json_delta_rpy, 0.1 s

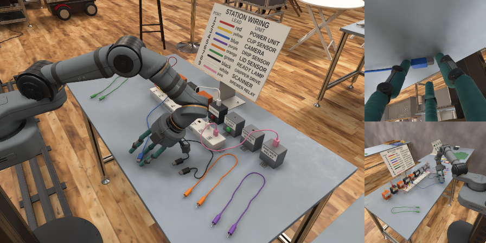R 424 -174 28, -47 42 -77, -26 -90 -34, 53. Base. Camera 180 -791 694, 45 65 -62, 82 -57 0

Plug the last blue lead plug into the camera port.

{"arm": {"position": {"x": 5.2, "y": 2.4, "z": 11.1}, "rotation": {"roll": -0.1, "pitch": 0.4, "yaw": -3.7}, "grip": 0.35}}
